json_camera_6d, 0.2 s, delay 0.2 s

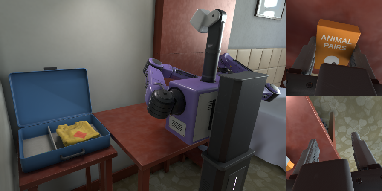R 546 -47 1320, -4 95 32, 93 -8 36, 60. L 360 130 1161, 1 96 27, 78 -17 60, 59. Base. Camera 587, 4 -95 -32
{"right": {"position": [0.546, -0.047, 1.320], "rotation": [-0.368, -0.313, 0.876, 0.929, -0.084, 0.360], "gripper": 0.060}, "left": {"position": [0.360, 0.130, 1.161], "rotation": [-0.629, -0.200, 0.751, 0.777, -0.175, 0.604], "gripper": 0.059}, "base": [0.000, 0.000, 0.000]}

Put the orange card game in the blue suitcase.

{"right": {"position": [0.546, -0.047, 1.320], "rotation": [-0.367, -0.313, 0.876, 0.929, -0.084, 0.360], "gripper": 0.060}, "left": {"position": [0.325, 0.088, 1.156], "rotation": [-0.662, -0.193, 0.724, 0.749, -0.187, 0.636], "gripper": 0.054}, "base": [0.000, 0.000, 0.000]}
